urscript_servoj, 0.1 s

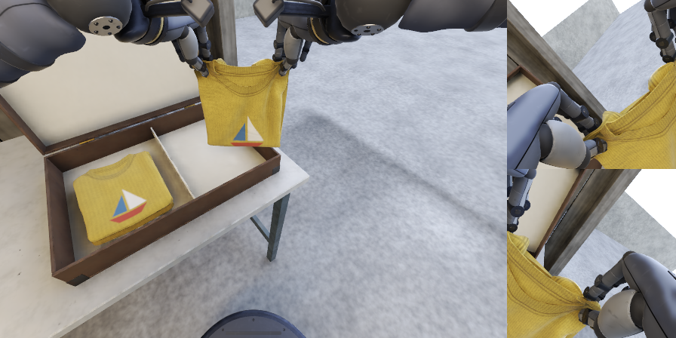R joints 138 35 -114 114 68 -52 79, 559 -55 307, 37 14 -92, 89 23 39, 4, tips 14 36 124, 22 53 127, 8 55 128, -13 47 122, -28 49 109. L joints 104 44 -74 116 60 -76 61, 556 96 307, 37 -13 -92, -89 23 -39, 2, tips 18 -35 125, 22 -53 126, 8 -52 127, -12 -48 122, -28 -49 109. Torso joints 556. Base. Head 0 49. Camera 129 0 485, 66 0 -75, 0 -100 0
servoj([2.4017, 0.6109, -1.9963, 1.9900, 1.1919, -0.9128, 1.3849]) # right
rq_move(245) # right
set_thumb([0.014, 0.036, 0.124]) # right
set_index([0.022, 0.053, 0.127]) # right
set_middle([0.008, 0.055, 0.128]) # right
set_ring([-0.013, 0.047, 0.122]) # right
set_little([-0.028, 0.049, 0.109]) # right
servoj([1.8129, 0.7708, -1.2859, 2.0331, 1.0460, -1.3217, 1.0702]) # left
rq_move(250) # left
set_thumb([0.018, -0.035, 0.125]) # left
set_index([0.022, -0.053, 0.126]) # left
set_middle([0.008, -0.052, 0.127]) # left
set_ring([-0.012, -0.048, 0.122]) # left
set_little([-0.028, -0.049, 0.109]) # left
set_torso([0.556])
set_base([0.000, 0.000, 0.0000])
set_head([-0.0011, 0.8497])

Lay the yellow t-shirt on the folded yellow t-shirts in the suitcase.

servoj([2.4028, 0.6132, -1.9960, 1.9923, 1.1910, -0.9126, 1.3849]) # right
rq_move(255) # right
set_thumb([0.021, 0.076, 0.102]) # right
set_index([0.018, 0.026, 0.114]) # right
set_middle([0.005, 0.038, 0.118]) # right
set_ring([-0.013, 0.048, 0.122]) # right
servoj([1.8136, 0.7706, -1.2857, 2.0348, 1.0452, -1.3236, 1.0718]) # left
rq_move(255) # left
set_thumb([0.021, -0.077, 0.101]) # left
set_index([0.018, -0.025, 0.112]) # left
set_middle([0.005, -0.038, 0.119]) # left
set_base([0.000, 0.000, 0.1265])
